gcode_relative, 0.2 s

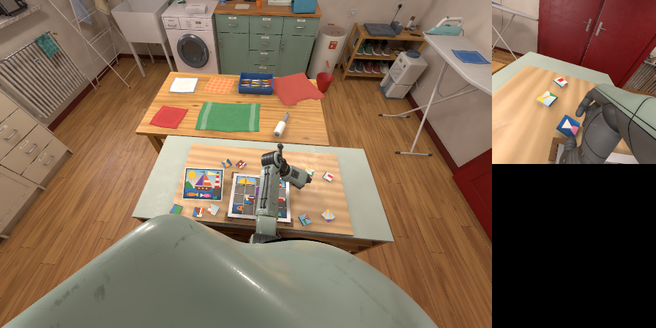R 594 228 51, 26 13 -96, 43 -90 -1, 28, tips 22 24 129, 22 89 131, 8 52 90, -13 48 79. Base. Head 46 55. Camera 79 52 892, 39 41 -82, 72 -69 0

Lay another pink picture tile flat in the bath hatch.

G91 G1 X40.9 Y-25.8 Z0.0 A0.3 B-1.0 C-4.7 S27.8
